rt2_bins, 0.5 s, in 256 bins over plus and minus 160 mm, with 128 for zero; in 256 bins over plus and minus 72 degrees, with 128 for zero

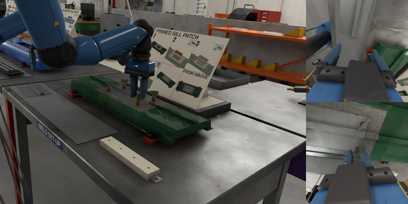R 510 -141 97, 0 0 -100, 37 -93 0, 28. L 337 279 127, 0 0 -100, 100 2 0, 94. Base. Camera -79 -893 399, 63 71 -32, 76 -64 7

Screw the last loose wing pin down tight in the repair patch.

0 128 128 128 128 128 123 255 128 128 128 128 128 128 0 128 128 128
